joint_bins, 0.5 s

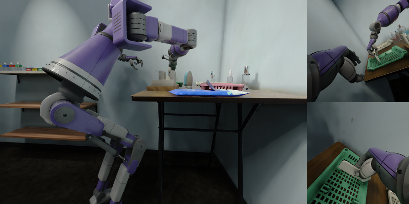R joints 126 12 -92 76 75 -51 23, 624 105 822, 3 1 -100, 69 72 3, 0, tips 15 39 124, 23 54 126, 6 54 126, -10 43 56. L joints 13 51 49 129 96 -58 -22, 443 324 916, 49 -30 -82, -70 43 -57, 40, tips 15 -20 124, 24 -75 125, 6 -75 125, -10 -40 66. Torso joints 262. Base. Camera -262 -737 806, 63 76 -16, 77 -63 0

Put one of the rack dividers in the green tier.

126 131 125 138 110 134 148 0 128 128 128 128 128 128 128 128 128 128 128 128 128 128 128 128 128 128 128 105 128 128 128 128 128 128 128 128 128 128 128 128 128 128 128 128
